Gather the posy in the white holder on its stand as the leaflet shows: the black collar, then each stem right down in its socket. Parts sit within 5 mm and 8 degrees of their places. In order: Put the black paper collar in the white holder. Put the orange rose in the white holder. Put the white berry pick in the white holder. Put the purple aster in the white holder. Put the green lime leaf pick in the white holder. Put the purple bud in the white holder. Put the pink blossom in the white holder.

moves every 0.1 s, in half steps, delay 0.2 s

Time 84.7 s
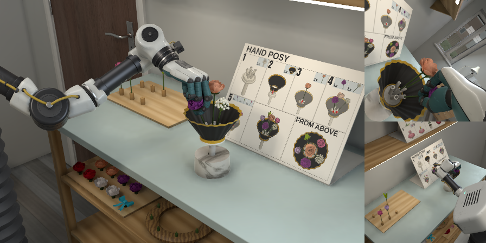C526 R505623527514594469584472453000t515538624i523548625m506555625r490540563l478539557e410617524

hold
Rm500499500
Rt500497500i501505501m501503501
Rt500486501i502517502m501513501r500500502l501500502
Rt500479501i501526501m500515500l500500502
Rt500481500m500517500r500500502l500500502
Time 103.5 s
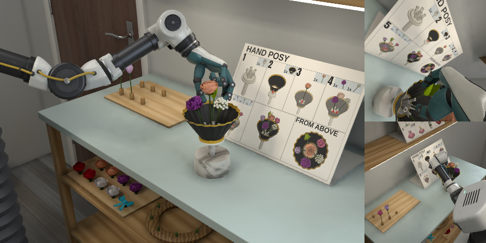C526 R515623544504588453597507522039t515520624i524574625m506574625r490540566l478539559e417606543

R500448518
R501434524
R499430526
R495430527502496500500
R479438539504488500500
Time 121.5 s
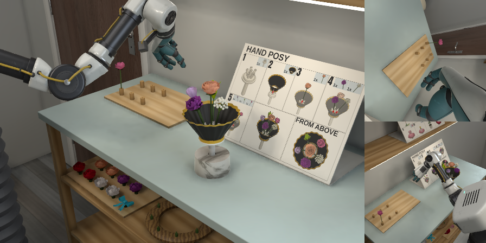C526 R488618602554580525435521573039t515520624i524573626m506574625r490540566l478539559e416608547

R439516596508486503500
R433516593504484503500
R427514592503484506500
R424510588501484508500
R424508586499484510500
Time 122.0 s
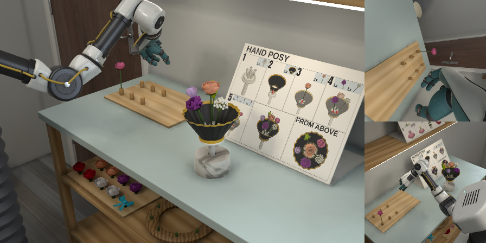C526 R473624628548580537426515565039t515520624i524573626m506574625r490540566l478539559e408614563

R422506584495484511500
R420506583494484513500
R416506583492482515500
R415506579488484518500
R417508577486486518500
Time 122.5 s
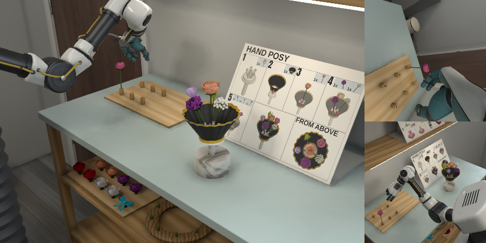C526 R454627650535584541416509554039t515520624i524573626m506574625r490540566l478539559e399613580

R424510568488488518500
R445514547492490513500
R467516526493494509500
R485508510
hold
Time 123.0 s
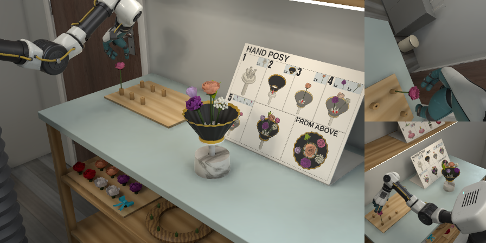C526 R434631668518592535410501543039t515520624i524573626m506574625r490540566l478539559e391604594

hold
R500514498t500497500i500504500m500503500
R502532498502498500500
R502550498
R500554498
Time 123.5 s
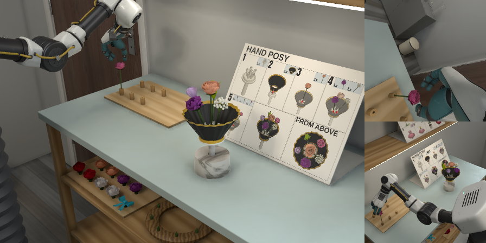C526 R433633669516593534409500542040t515519624i524574626m506575625r490540566l478539559e391603595

R496548499
R494536499
R494518501
hold
R496496500
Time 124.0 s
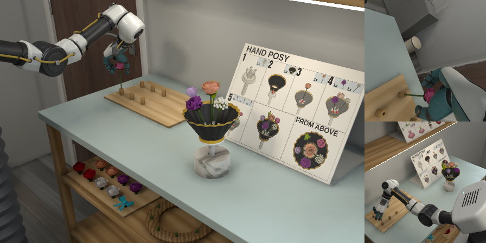C526 R433646669515593534409500541045t515517624i524577626m506577625r490540566l478539559e390607594

hold
Rt500505500i500494500m500495500
hold
Rt500505500i500494500m500495500
Rt500504500i500494500m500495500
Ri500494500m500495500
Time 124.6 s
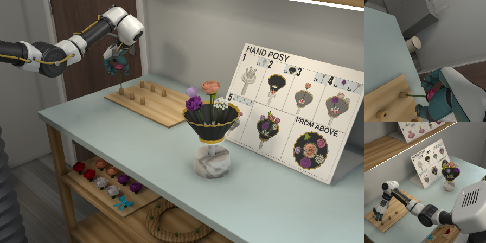C526 R433647669515593535409500541038t515520624i524573626m506573625r490540566l478539559e390607594

Rt500503500i500494500m500495500
Rt500503500i500494500m500495500
Rt500504500i500494500m500495500
Rt500504500i500494500m500495500
Rt500504500i500494500m500495500
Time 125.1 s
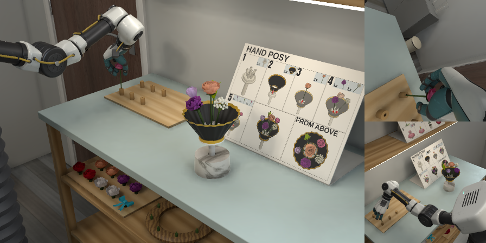C526 R433647669515593535409500541025t515525624i524564626m506566626r490540566l478539559e390607594

Rt500504500i500493500m500495500
Rt500504500i500493499m500495499
Rt500504500i499494499m500494499
Rt500504500m500495500
Rt500504500m500496500
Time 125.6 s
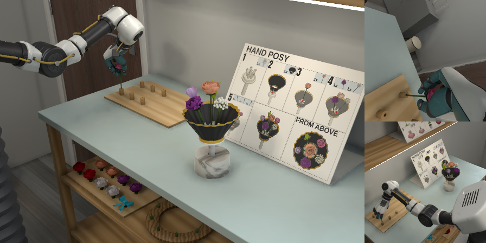C526 R433647669515593535409500541010t515531624i524554626m506558625r490540566l478539559e390607594

Rt500505500m500496500
Rt499505500
R498486498t499505500
R498472498
R498458500t500502499r500500499
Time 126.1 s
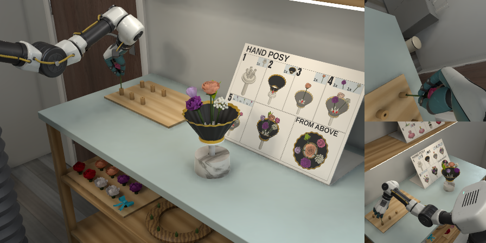C526 R433647669515593535409500541000t515537624i523550625m506551625r490540566l478539559e390607594

R496452500r500500498l501500499
R496454500t500503499i500498500m500497499l501500498
R496464499r500501498
R496478499l500500498
hold
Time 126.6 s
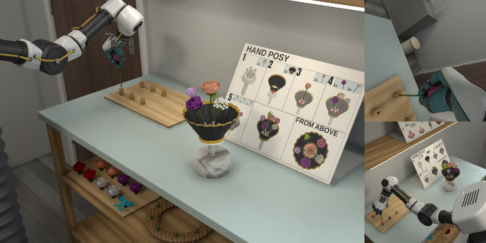C526 R433638669515593535409500541000t515540624i523550625m506551625r490540564l479539558e391605594

hold
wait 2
R495490505502506502500
R491484511505512505500
R489478522507522511500
R485474528508528515500
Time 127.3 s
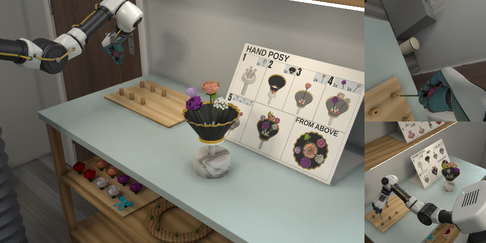C526 R433635669515592535409499542000t515540624i524549625m506551626r490541563l479539556e391605595

R484472532506532517500
R482470530504536518500
R478468521500536516500
R473464509498536516500
R469462498494534515500
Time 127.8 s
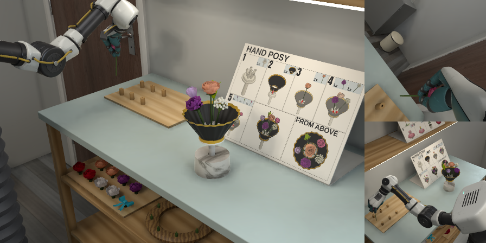C526 R430629676512593536424486563000t515540624i524549625m506551626r490541563l479539556e388607595

R469464490492532515500
R472468489489526511500
R479476493491518507500
R488484498
hold
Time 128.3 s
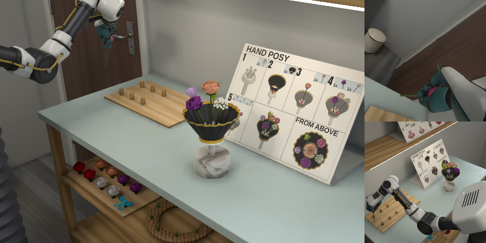C526 R423621675509596528447481583000t515540624i524549625m506550626r490541563l479539556e381612597

R498496500500500500500
hold
hold
B500498500
B499493500
B497487500
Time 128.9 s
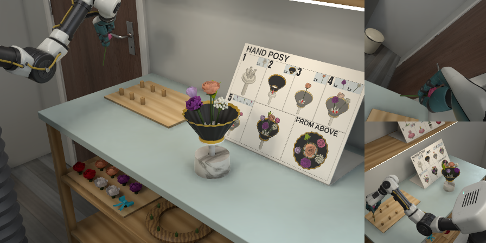C526 R422620675509596525450482585000t515540624i524549625m506550625r490541563l479539556e380612597

B496482500
B496477500
B495472499
B494467499
B493463499
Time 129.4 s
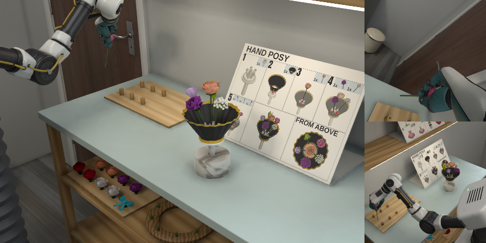C526 R426620669509596525450482585000t515540624i524549625m506550625r490541563l479539556e384612592

B492460500
B491456500
B490452499
B490449499
B490446499
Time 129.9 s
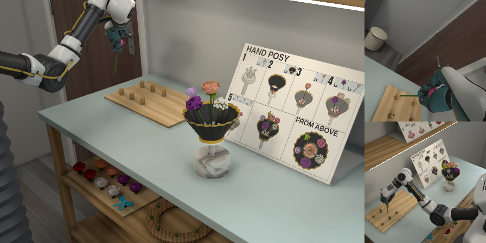C526 R437620653509596525450482585000t515540624i524549625m506550625r490541563l479539556e395612575

B490445499
B489443499
B489442499
B489442500
B488441500
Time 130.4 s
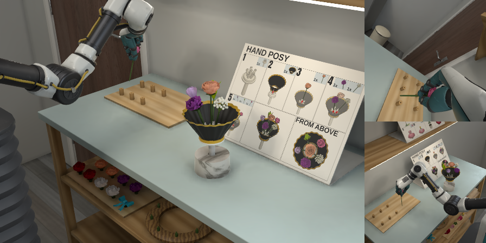C526 R452620632509596525451482585000t515540624i524549625m506550625r490541563l479539556e411612552

B488442499
B489443499
B490445499
B490447499
B490449499
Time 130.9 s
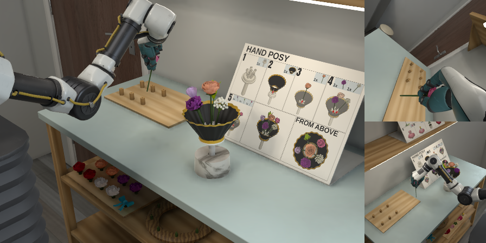C526 R471620603509596525451482585000t515540624i524549625m506550625r490541563l479539556e428612526

B491453499
B492456499
B492459500
B493463500
B494468500
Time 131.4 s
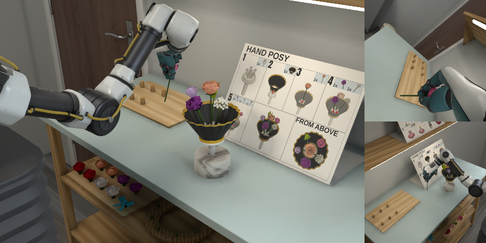C526 R486620582509596525451482586000t515540624i524549625m506550625r490541563l479539556e443612505

B495473499
B495477500
B496482500
B497488500
B499493499
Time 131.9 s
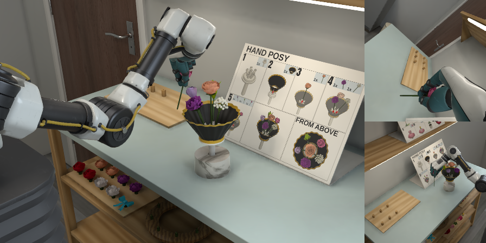C526 R495620568509596525451482586000t515540624i524549625m506550625r490541563l479539556e452612491

hold
hold
hold
hold
hold
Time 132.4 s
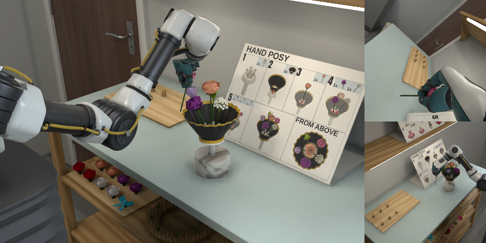C526 R497620565509596525451482586000t515540624i524549625m506550625r490541563l479539556e454612488

hold
hold
hold
R501482496
R509464489
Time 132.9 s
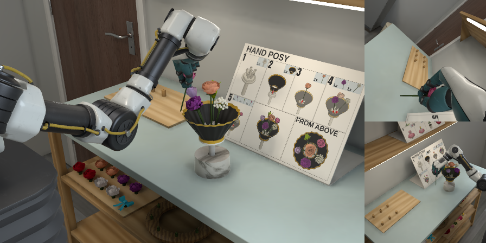C526 R497620565509596525451482586000t515540624i524549625m506550625r490541563l479539556e454612488

R516436480500502500500
R517416474502504500500
R522400469502504500500
R528398466500504502500
R538402463498506502500
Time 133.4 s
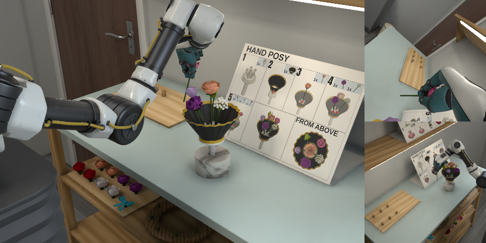C526 R500609561509596525453482586000t515540624i524549625m506550625r490541563l479539556e458608488

R547410458499508504500
R559426452497508504500
R568444449495508507500
R573478451493510507500
R571512455489510509500
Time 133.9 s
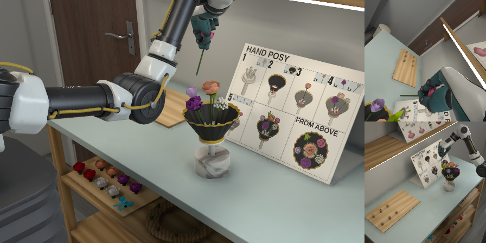C526 R512586551508597524458482589000t515540624i524549625m506550625r490541563l479539556e472594484

R562550466485510510500
R551574476483512512500
R533594486480512515500
R517600492478512515500
R498590498477510513500
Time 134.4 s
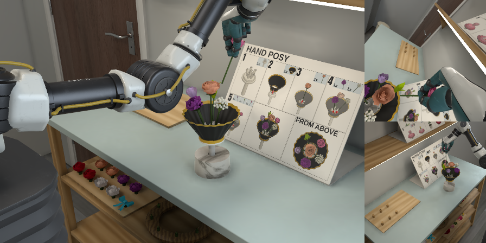C526 R529592541501599513468488594000t515540624i524549625m506550625r490541563l479539556e480586478

R486570498481508508500
R482544498
R483524496496502500500
R490508497
R494500499
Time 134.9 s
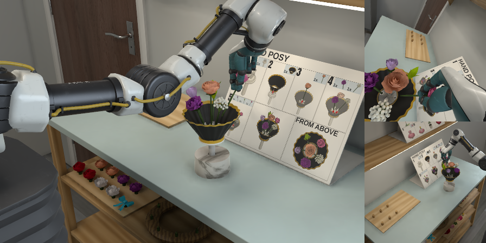C526 R530613539491600497476501597000t515540624i524549625m506550625r490541563l479539556e479589478

hold
hold
R497498494500498500500
R499498490498498500500
R499498490
hold
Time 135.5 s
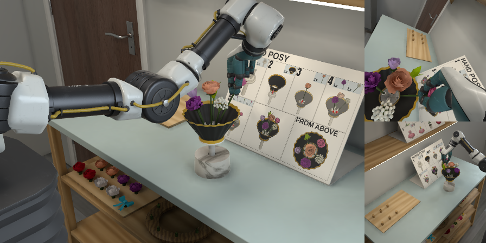C526 R529615539491600497476501597000t515540624i524549625m506550625r490541563l479539556e478592478

hold
hold
R494498499
R492498497
R492500497
R494500499
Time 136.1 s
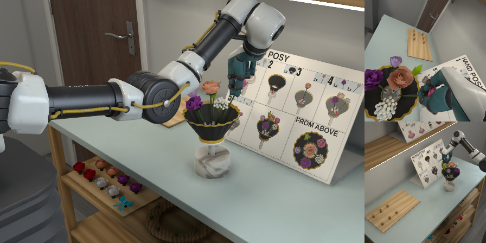C526 R529615537491599496475502597000t515540624i524549625m506550625r490541563l479539556e479592478

R494502501
R494502501
R496504502
R496504502
R496502500
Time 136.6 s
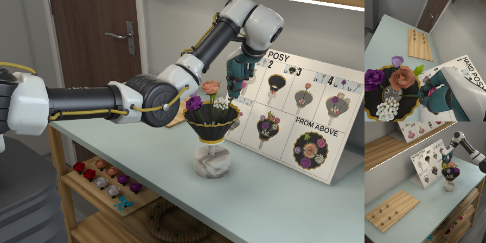C526 R528616537491599496475502597000t515540624i524549625m506550625r490541563l479539556e478594477

R496502500
R494502501
R494502499
R494502499
hold
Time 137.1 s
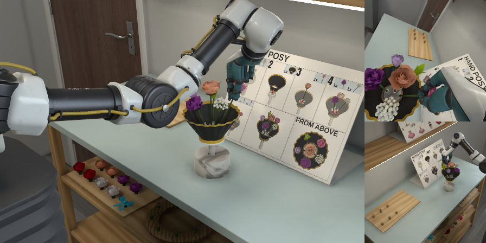C526 R528618537491599496475502597000t515540624i524549625m506550625r490541563l479539556e478594477

hold
hold
R492496497501500496500
R487498494505502491500
R483500492508502487500
